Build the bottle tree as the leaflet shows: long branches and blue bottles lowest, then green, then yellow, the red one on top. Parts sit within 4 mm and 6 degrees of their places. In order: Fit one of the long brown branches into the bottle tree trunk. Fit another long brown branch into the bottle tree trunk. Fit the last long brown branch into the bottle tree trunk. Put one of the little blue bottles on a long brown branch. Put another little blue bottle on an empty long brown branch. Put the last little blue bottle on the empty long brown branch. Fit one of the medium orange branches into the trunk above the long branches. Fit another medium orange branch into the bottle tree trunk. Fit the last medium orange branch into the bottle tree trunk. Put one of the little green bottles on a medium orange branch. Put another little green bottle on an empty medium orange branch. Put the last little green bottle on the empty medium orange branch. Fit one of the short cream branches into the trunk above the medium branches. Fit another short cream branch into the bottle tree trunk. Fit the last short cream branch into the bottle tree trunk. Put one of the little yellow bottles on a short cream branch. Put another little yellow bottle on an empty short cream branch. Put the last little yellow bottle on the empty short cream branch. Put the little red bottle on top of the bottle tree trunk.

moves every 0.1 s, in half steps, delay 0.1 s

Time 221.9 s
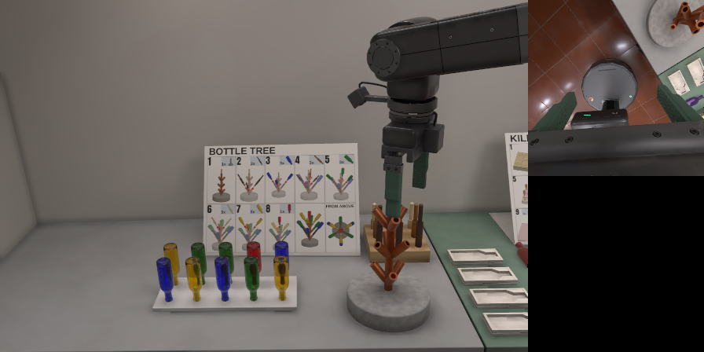C522 R551587432500600500556500583110e607498365

hold
B505498496
B516492485
B530485471
B541479461
B545476458
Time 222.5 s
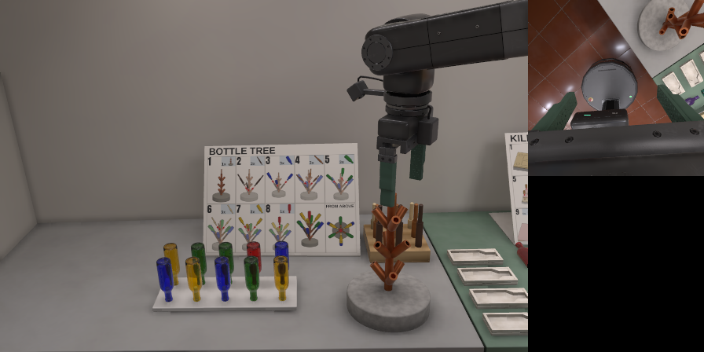C522 R551586440500600501559500581110e605498372

R500500503 B542478461
B532483469
B518491482
hold
hold
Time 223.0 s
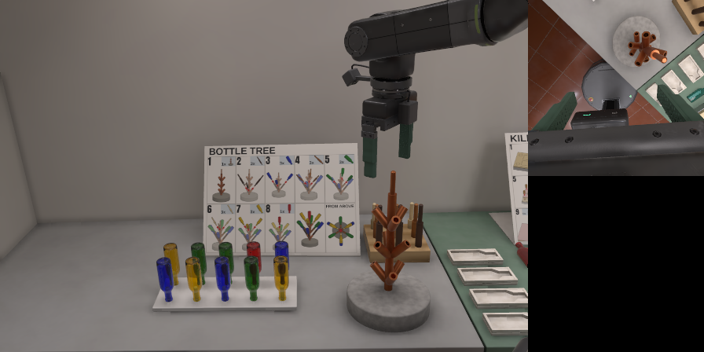C522 R553587470500600500569500573110e598498394

hold
hold
hold
hold
hold
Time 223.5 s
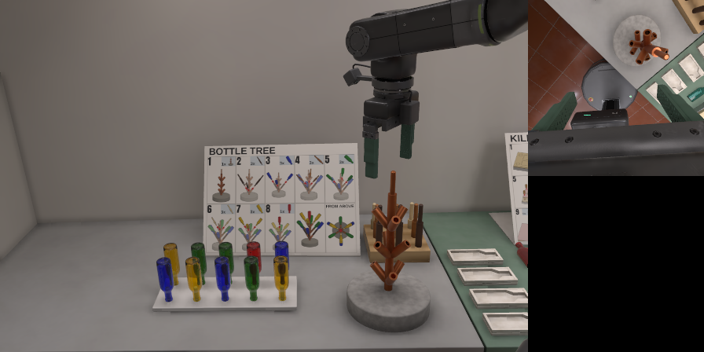C522 R553587468500600500569500573110e598498393

R521504511500500500460
R544512524500502500460
R563528542500504500460
R571540559500504500500
R570550570500504500460
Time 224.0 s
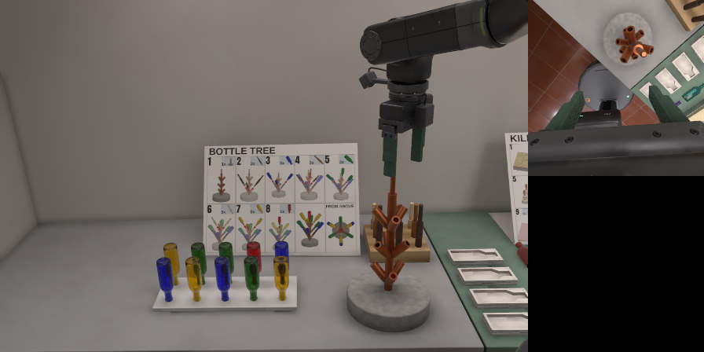C522 R563591475499600500570501571077e597498395

R564552575502506499460
R556554578502506499478
R551556582502506499500
R545558584502506499500
R541558585502506499500
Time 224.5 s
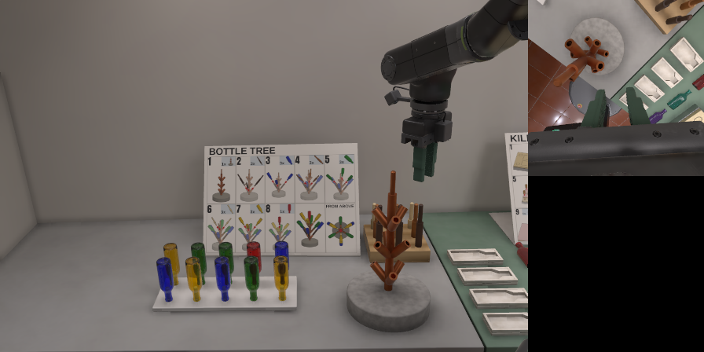C522 R578605496499600500574501568027e592501414

R537558586502506499500
R535558587502506499500
R531560588500506500500
R526560589500506500500
R522560590502506499500
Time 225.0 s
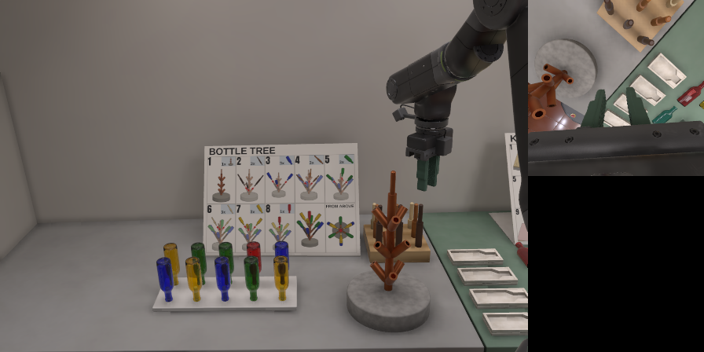C522 R588622520500600499577501564027e590512440

R518558585
R512548567503502500500
R509534547
R503516523
R499504506
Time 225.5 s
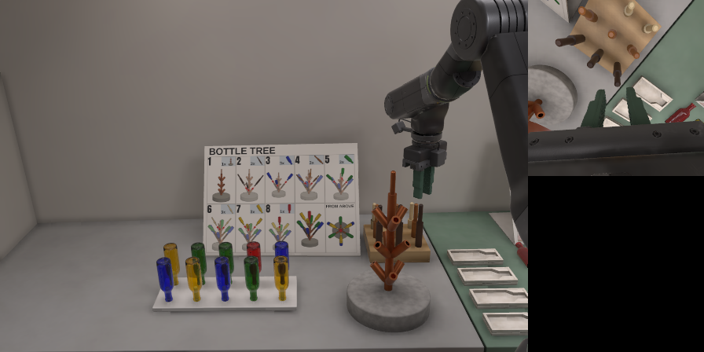C522 R592634538500600500579501562027e590526459

hold
R500498497500502500500
hold
hold
hold
